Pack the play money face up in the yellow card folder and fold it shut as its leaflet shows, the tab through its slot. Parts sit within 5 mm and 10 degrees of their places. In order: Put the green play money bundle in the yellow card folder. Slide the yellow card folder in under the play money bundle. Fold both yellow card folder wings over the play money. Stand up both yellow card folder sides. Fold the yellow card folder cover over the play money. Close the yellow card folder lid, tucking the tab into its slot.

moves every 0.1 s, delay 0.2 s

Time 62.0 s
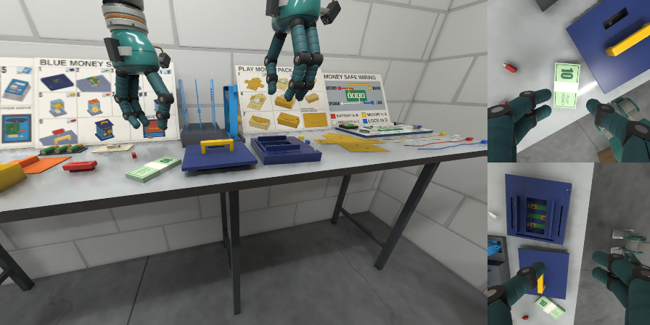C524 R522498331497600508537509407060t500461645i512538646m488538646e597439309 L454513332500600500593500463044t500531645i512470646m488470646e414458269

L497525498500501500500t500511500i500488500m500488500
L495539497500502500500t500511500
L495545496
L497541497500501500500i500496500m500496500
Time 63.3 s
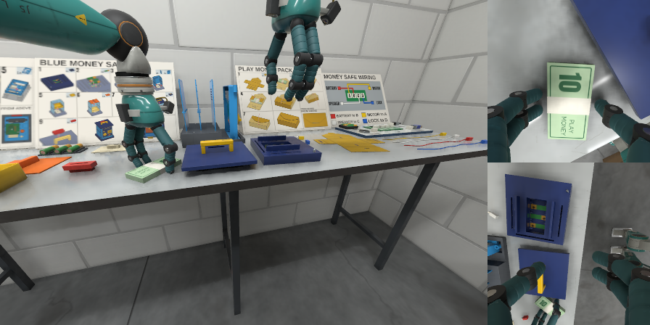C524 R522498331497600508537509407060t500461645i512538646m488538646e597439309 L452537330500600500592500460065t500541645i512459646m488459646e412471268

Lt500487498i500511499m500511499
Lt500487498i500512499m500512499
Lt500488498i500512499m500512499
Lt500488498m500512499
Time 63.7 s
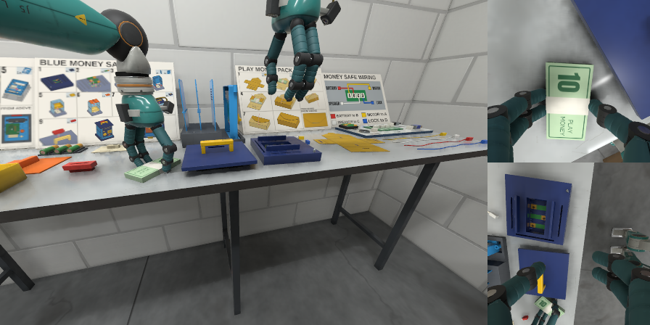C524 R522498331497600508537509407060t500461645i512538646m488538646e597439309 L452537331500600500592500460050t500533645i512465646m488465646e412471268

hold
Li500511498
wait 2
L501490499
L501476499
L500460500
L500453499
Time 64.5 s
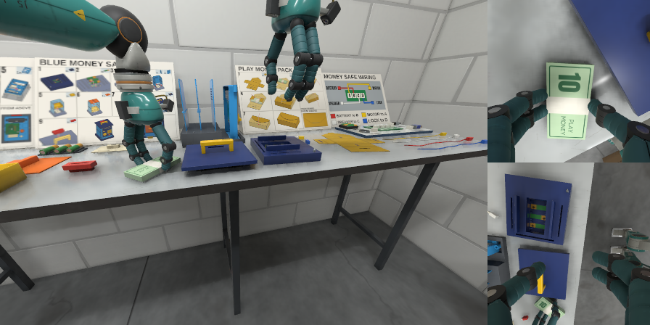C524 R522498331497600508537509407060t500461645i512538646m488538646e597439309 L452535330500600500592500460049t500533645i512466646m488467647e412470268

L500457500
L500468500
L500483500
hold
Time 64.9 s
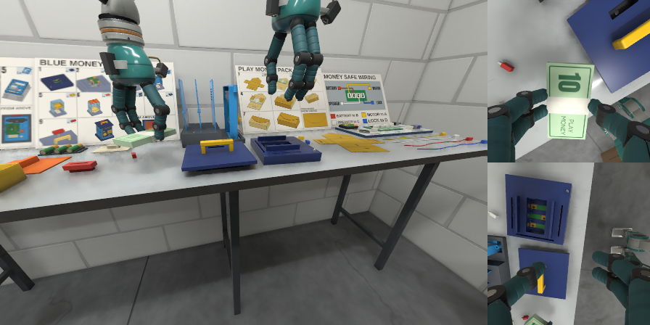C524 R522498331497600508537509407060t500461645i512538646m488538646e597439309 L452517330500600500592500460049t500533645i512467646m488467647e411461268

hold
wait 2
B500497500
B500494499
B501491498
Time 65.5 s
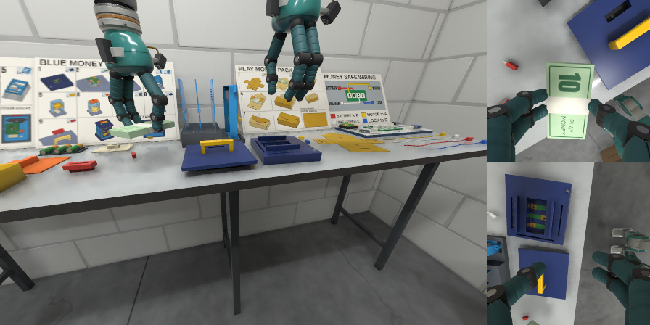C524 R522498331497600508537509407060t500461645i512538646m488538646e597439309 L452514330500600500592500460049t500533645i512467646m488467647e412459268

B501488497
B501484497
B501481497
B501479496
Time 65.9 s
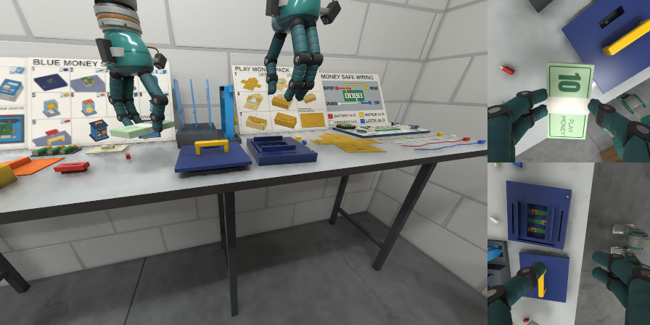C525 R521501335497600509537509407060t500461645i512538646m488538646e595443313 L451517334500600500592500460049t500533645i512467646m488467647e410462272

B501477496
B501474495
B501471495
B502469494
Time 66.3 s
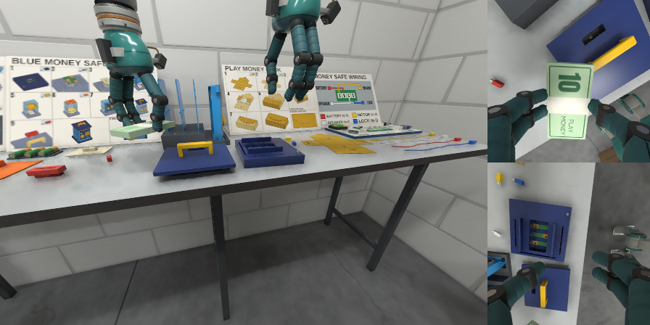C524 R519500333497600508537509407060t500461645i512538646m488538646e594441311 L449516332500600500592500460049t500533645i512467646m488467647e409461270

B502467494
B502466494
B502465493
B502463493
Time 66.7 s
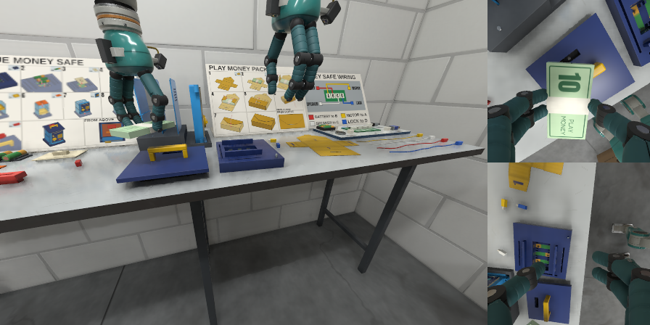C525 R521500333497600508537509408060t500461645i512538646m488538646e595442311 L451516332500600500592500461049t500533645i512467646m488467647e410461269

B501461493
B501461493
B502461492
B502460492
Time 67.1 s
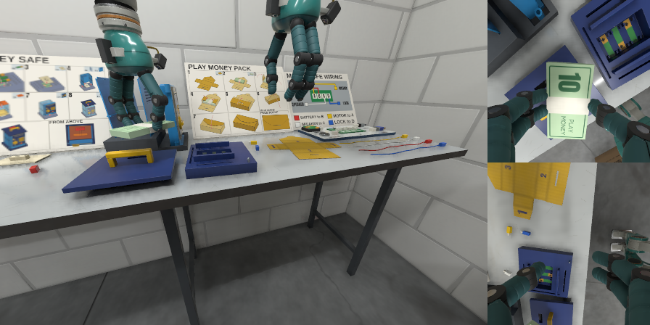C524 R522497334497600508537509408060t500461645i512538646m488538646e596438312 L452513333500600500592500461049t500533645i512467646m488467647e412458270

B502460493
B502461493
B502461493
B502461493
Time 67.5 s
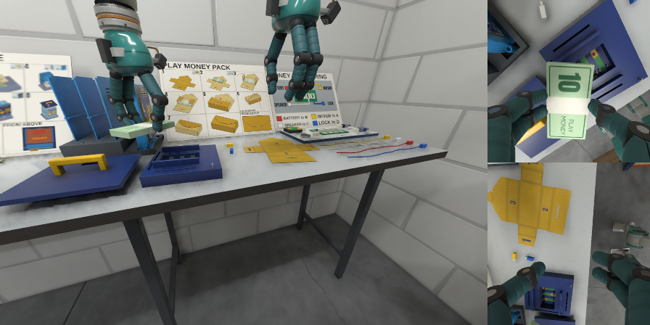C524 R521499336497600508537509407060t500461645i512538646m488538646e596440313 L451515335500600500592500460049t500533645i512467646m488467647e411460273

B502462493
B502464493
B502466493
B502467494
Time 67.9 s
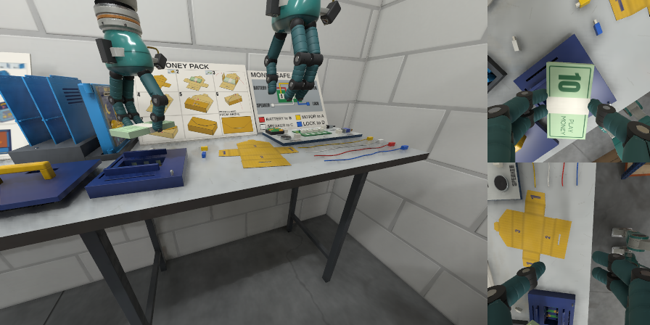C524 R524501334497600508536509407060t500461645i512538646m488538646e598442311 L454517334500600500592500460049t500533645i512467646m488467647e413461272

B501469494
B501471495
B501473495
B501476496
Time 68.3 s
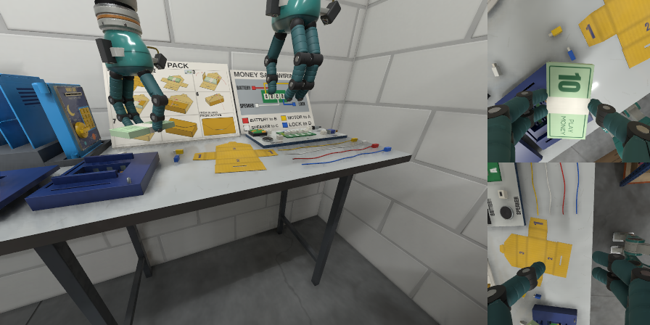C525 R521501336497600508536509407060t500461645i512538646m488538646e595442313 L451517336500600500592500460049t500533645i512467646m488467647e410462274

B501479496
B501481496
B501484497
B501487498
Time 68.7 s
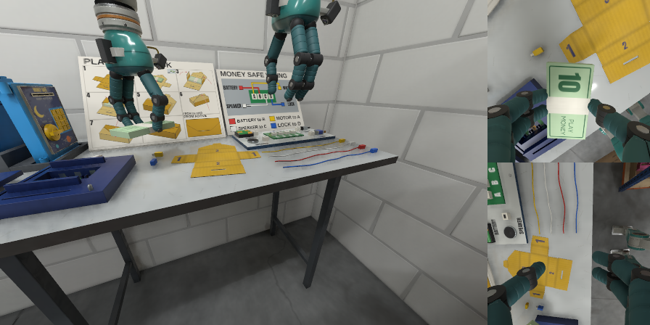C524 R519499334497600508536509407060t500461645i512538646m488538646e593440311 L449515334500600500591500460049t500533645i512467646m488467647e407460272

B501490498
B501493498
B500496499
hold
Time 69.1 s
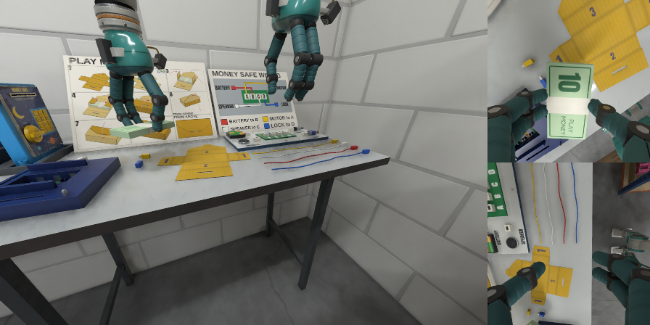C525 R520501334497600508536509407060t500461645i512538646m488538646e593442310 L449517334500600500591500459049t500533645i512467646m488467647e408461272

hold
hold
hold
hold
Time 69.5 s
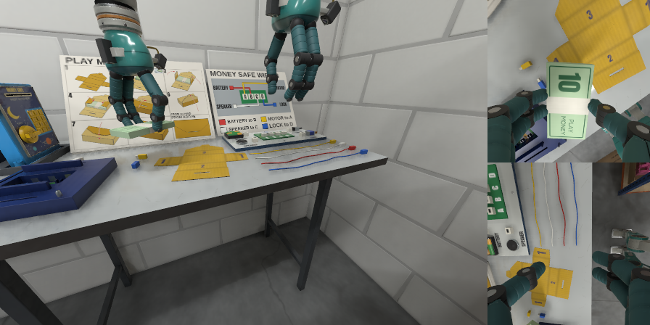C525 R519501333497600509536509407060t500461645i512538646m488538646e593442310 L449517333500600500591500459049t500533645i512467646m488467647e408462271

hold
hold
R498503501t500504500i500496500m500496500 L504501503500490500500
R497506503501500500500t500512500i500488500m500488500 L509503506500479500500
R495509504502500500500 L514505509500468500500
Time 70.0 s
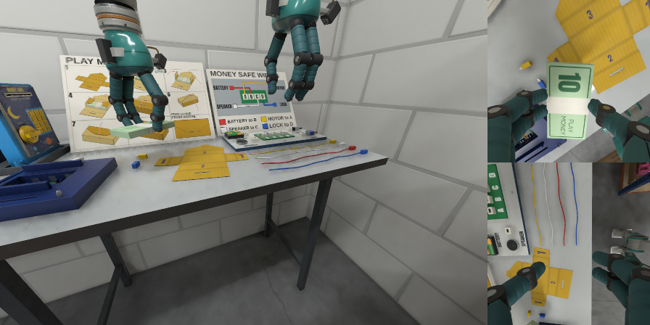C525 R519501333497600509536509407060t500461645i512538646m488538646e593442310 L449517333500600500592500461049t500533645i512467646m488467647e408462271

R494510505503500500500t500512500i500488500m500488500 L516506511500460500500
R493511505503499500500t500512500i500488500m500488500 L517506511500457500500
R493511505503499500500t500511500i500488500m500488500 L517506511500456500500
R494512505t500506498i500495499m500495499 L518506511500456500500
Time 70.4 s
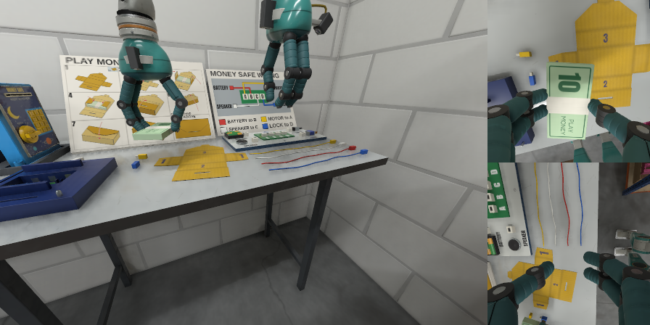C525 R517505335497599512536512407034t500474645i512525646m488525646e591443311 L455519337500600500599500510049t500533645i512467646m488467647e414462274

R495513505502500500500t500502500i500498500m500498500 L518507511500456500500
R496513504502500500500t500505499i500496499m500496499 L518507512501456500500
R496513503502500501500t500514495i500489496m500489496 L517506512501456500500
R496514502t500501500i500499500m500499500 L517505512500457499500
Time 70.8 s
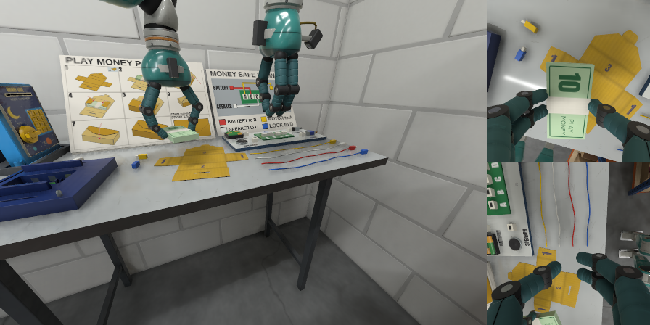C525 R514510338497599515536515408019t500482645i512518646m488518646e589445313 L463522342500600499573500569049t500533645i512467646m488467647e423464278

R497514502501500500500t500507497i500494498m500494498 L518506512500457499500
R498514502t500494503i500505502m500505502 L518508511500456500500
R499514501501500500500t500502500i500499500m500499500 L516511510500459500500
R499512501t500494503i500503502m500503502 L510520507501473500500
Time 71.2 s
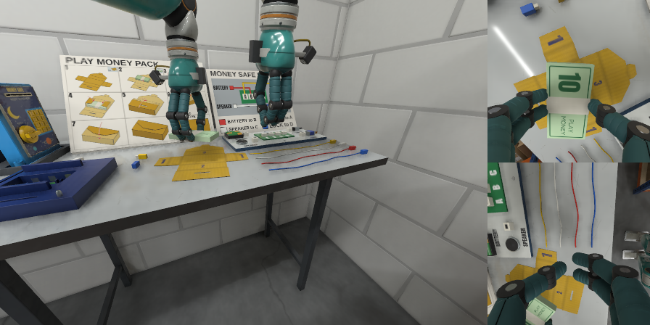C525 R513516339497599517537517408005t500490643i512512645m488512645e587448315 L470525347500600500517500599049t500533645i512467646m488467647e435465280

R499508501 L505527504501488500500
R499504501i500502501m500502501 L501520501500496500500
hold
hold
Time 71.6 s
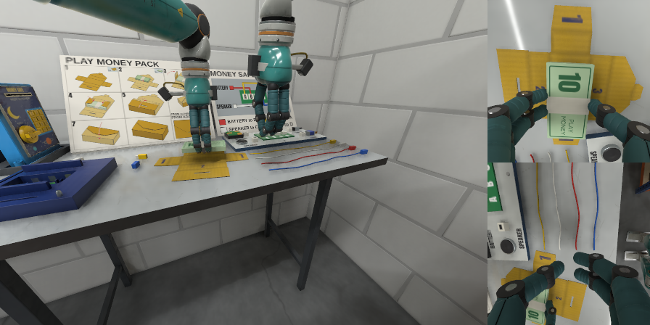C525 R512520339497598517537517408012t500485645i512514646m488514646e587450315 L474534350500600500483500599049t500533645i512467646m488467647e444469281

hold
L497505500
L494509499
L495511499
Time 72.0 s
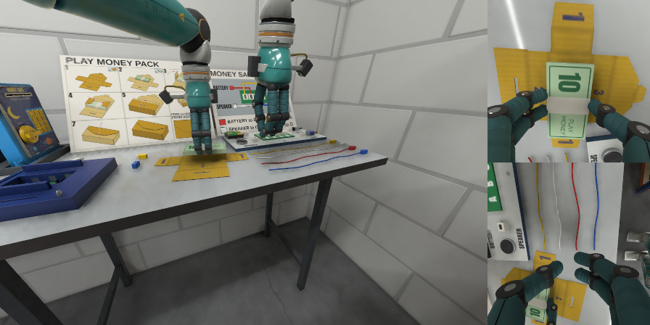C525 R512521339497598517536517408014t500484645i512515646m488515646e587451315 L474534350500600500482500598049t500533645i512467646m488467647e445470281

L498509500
L500507500t500487497i500510499m500511498
L500504500t500490498i500507500m500508499
L500502500t500497500i500502500m500503500
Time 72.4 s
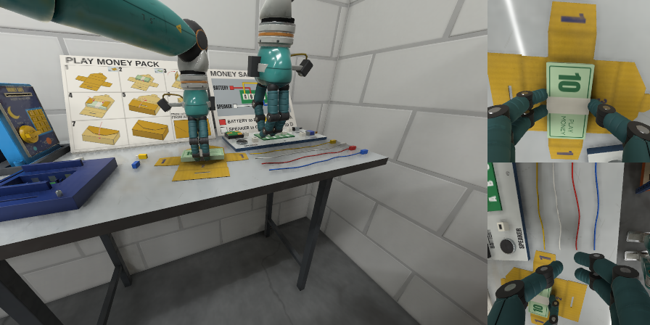C525 R512521339497598517537517408014t500484645i512515646m488515646e587451315 L473538349500600500482500598049t500533645i512467646m488467647e444472281

Lt500501500i500499500m500499500
Lt500502500i500498499m500498500
Lt500503500i500497500m500497500
Lt500504500i500496500m500496500
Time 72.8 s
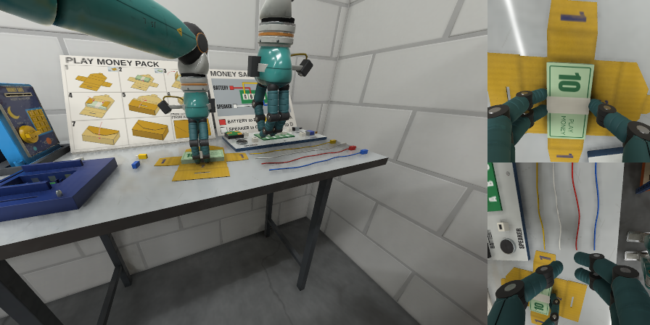C525 R512521339497598517537517408014t500484645i512515646m488515646e587451315 L473539349500600500483500598052t500534646i512465647m488465647e444473281

Lt500512500i500489500m500489500
Lt500520500i500481500m500481500
Lt500522500i500475500m500475500
Lt500527500i500472500m500473500
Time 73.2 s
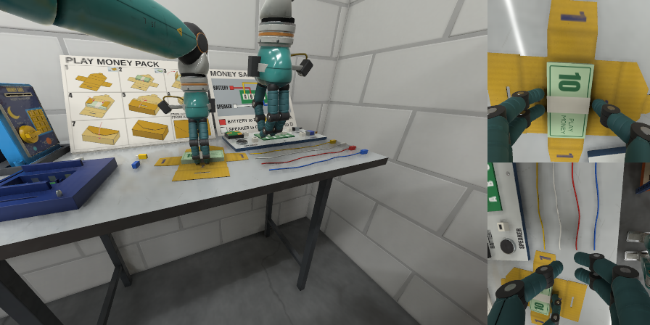C525 R512521339497598517536517408014t500484646i512515646m488515646e587451315 L473539349500600500483500598066t500542646i512458647m488458647e444473281

Lt500521500i500484500m500484500
Lt500513500i500489499m500489499
Lt500505499
hold
